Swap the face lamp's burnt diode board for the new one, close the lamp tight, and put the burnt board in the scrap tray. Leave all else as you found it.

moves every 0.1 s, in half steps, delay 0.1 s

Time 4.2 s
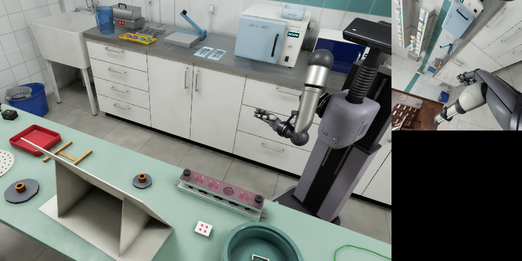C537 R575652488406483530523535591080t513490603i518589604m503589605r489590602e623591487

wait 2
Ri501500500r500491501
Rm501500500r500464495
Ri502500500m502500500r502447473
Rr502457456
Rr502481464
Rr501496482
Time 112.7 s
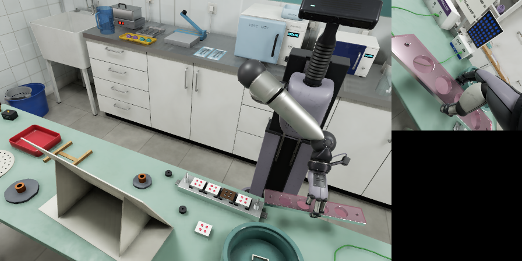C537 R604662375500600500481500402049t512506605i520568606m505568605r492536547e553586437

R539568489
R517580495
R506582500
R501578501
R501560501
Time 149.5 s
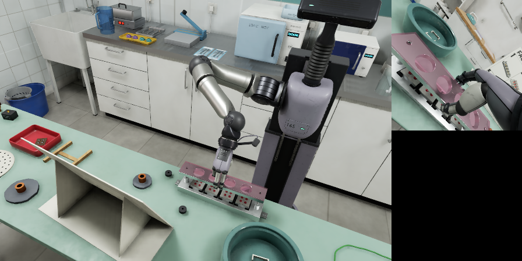C537 R531664401500600500459499409049t513508605i520569605m505569605r491536547e511604491

hold
hold
R503498500t500518498m500491498
hold
hold
hold
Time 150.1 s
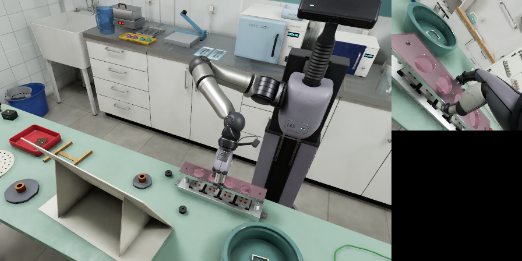C537 R531665401500600500459499409049t512508605i520569605m505569605r491536547e511604491

R504500499501500501500
R503504497
R503508497
R503512497501500501500
R503514500
R503516500
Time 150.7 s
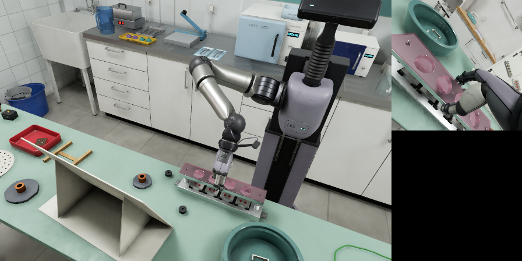C537 R532666401499600500459500409049t512508605i520569605m505569605r491536547e511604489

hold
hold
hold
hold
R501506501
R501512501
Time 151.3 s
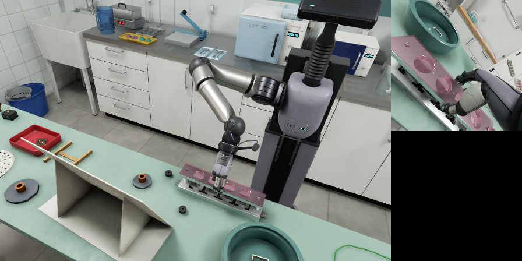C537 R532668401499600501459500409049t512507605i520569605m505569605r491536547e511604489

R503520500
R503520500
R503520500
R503516500
R503512500
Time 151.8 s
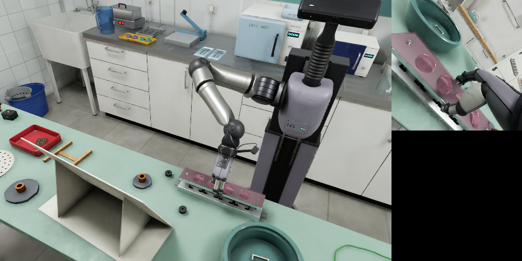C537 R532673401499600501459500409049t512507605i520569605m505569605r491536547e511605488

hold
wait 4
Rt500509499i500495499m500496499
Rt500499500i500499500m500499500
R501496499t500499500i500502500m500501500
R500490500499502501500t500498500i500503500m500503500
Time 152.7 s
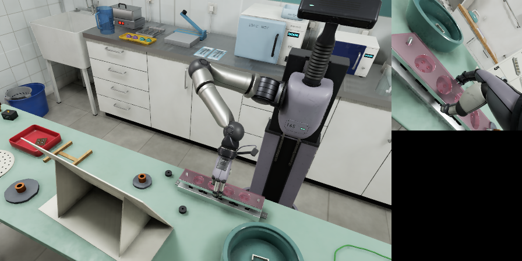C537 R532674401499600501459500409052t512505604i520570605m505570605r491536547e511605487

R500466500497504503500t500497500i500504500m500504500
R494440497491510503500t500495500i500507500m500507500r500499502
R476426489480528505500r500499504
R451428480466548510500t500498500i500503500r500499504
R422448466457562513500r500499505
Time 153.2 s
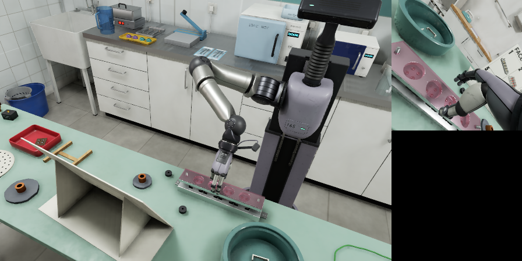C537 R528664400496600492449491415064t512501605i520577605m505577605r491535551e511604490

R398470455453566514500r500499504
R386488448454564512500t501501500
R386496445457558513500r500500502e499514455
R403500454464548511500
R425500463473538509500
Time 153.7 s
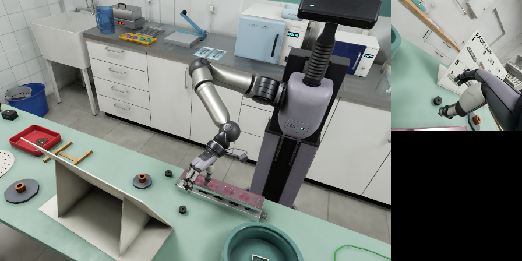C537 R506660390479593469421465450063t513501604i520577605m505578605r491534555e511605484

R455500479481524506500
hold
hold
R500498500
hold
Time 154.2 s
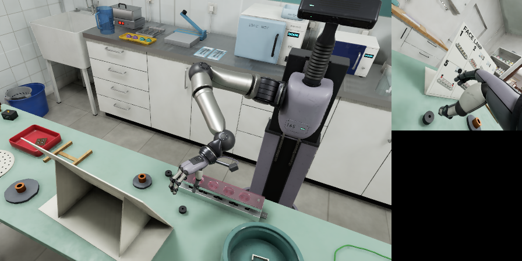C537 R500660387473589464417459461063t513501604i520577605m505578605r491534556e511606481

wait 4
R501516499510496493500t500508500i500491500m500492500
R497534497523490487500t500502500i500498500m500499500
R496558496539484477500t500508500i500496500m500496499r500500499
R493574493548480472500t500504500i500495500m500495500r501500500
R495584494552478468500t500504500i500495500m500495500
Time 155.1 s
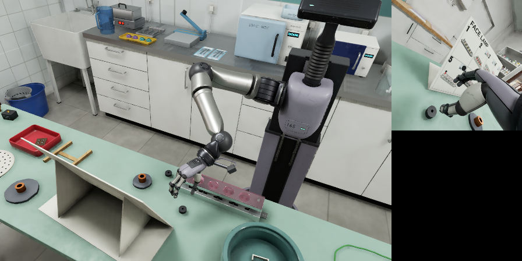C537 R500666387482595475417471452053t513507605i520572605m505573605r491534555e512605478

R496588493548480469500t500504500i500495500m500495500
R497580494536484477500t500503500i500499500m500499500
R500566497t500509499i500495499m500496499r499500498e503522468
R501542499509496495500t500501500i500498500m500499500r499500500
R503522500t500507499i500495500m500495500r500500499
